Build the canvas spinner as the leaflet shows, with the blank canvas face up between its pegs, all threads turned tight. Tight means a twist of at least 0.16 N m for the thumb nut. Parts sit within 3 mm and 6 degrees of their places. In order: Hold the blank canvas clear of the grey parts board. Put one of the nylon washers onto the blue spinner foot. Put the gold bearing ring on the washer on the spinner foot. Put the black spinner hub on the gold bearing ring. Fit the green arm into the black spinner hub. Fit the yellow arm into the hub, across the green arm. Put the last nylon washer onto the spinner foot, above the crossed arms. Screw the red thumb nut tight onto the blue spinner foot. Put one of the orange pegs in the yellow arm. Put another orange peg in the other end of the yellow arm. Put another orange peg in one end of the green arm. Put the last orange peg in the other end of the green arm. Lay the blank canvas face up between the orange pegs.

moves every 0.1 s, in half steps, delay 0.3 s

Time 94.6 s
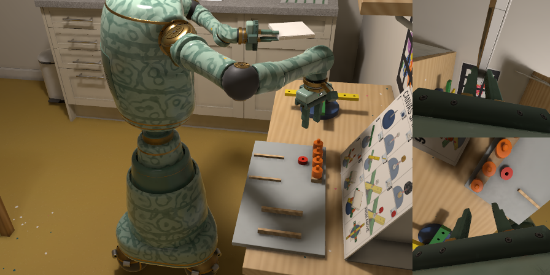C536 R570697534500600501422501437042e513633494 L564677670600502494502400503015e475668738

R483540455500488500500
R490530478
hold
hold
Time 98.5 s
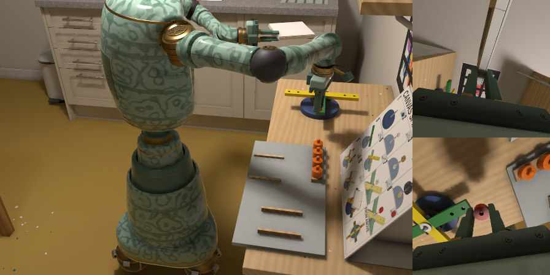C536 R583698562499600499454499411029e534629512 L564677670600502494502400503015e475668737

R541498590501488498500
R536498578501490498500
R527500561501492498500
R514500534
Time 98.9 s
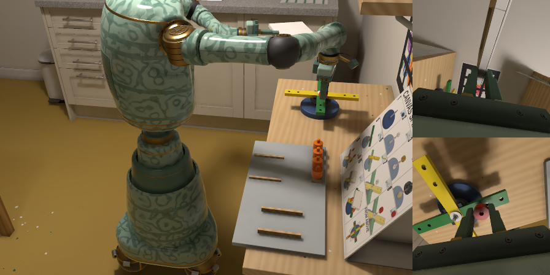C536 R592698583499600500462500407029e545629530 L564677670600502494502400503015e475668737

hold
hold
R501498498
hold
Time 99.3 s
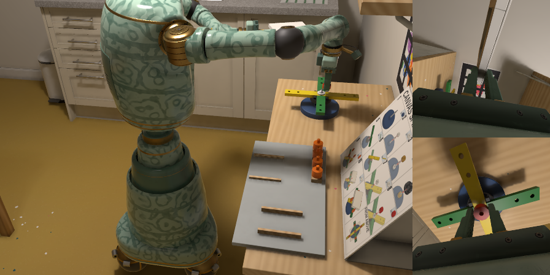C536 R598698596500600500468500405029e550630543 L564678670600502494502400503015e475668737

hold
R484502505
R472506510
R477510507
